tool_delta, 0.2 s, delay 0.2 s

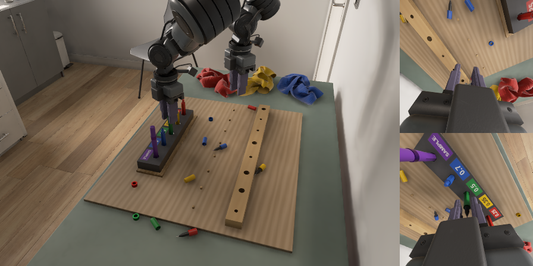R -102 518 802, 0 100 0, -69 0 73, 24. L 115 466 883, 0 100 0, -53 0 85, 28. Base. Camera 1426, -1 59 81, 100 1 0

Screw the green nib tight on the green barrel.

R499500500500501489476 L500500500
